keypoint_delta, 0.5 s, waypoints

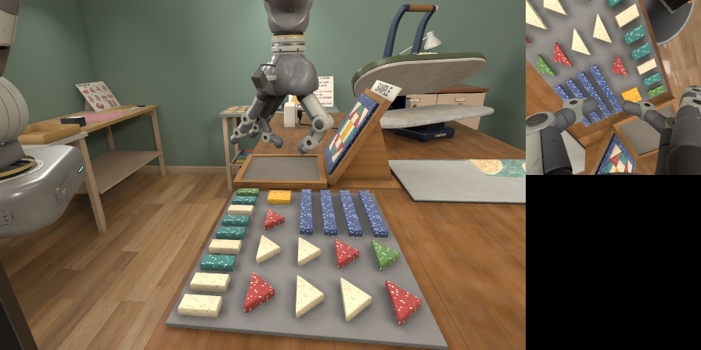R 44 171 591, -1 100 0, -78 -1 62, 38, tips 0 -37 162, 30 120 162, 0 24 160, -30 120 161. Base. Camera 340, -1 36 93, 100 4 0

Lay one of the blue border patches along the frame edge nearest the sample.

R514548499494501517506500486t500510496i500505496m500496499r500505496 B500500500
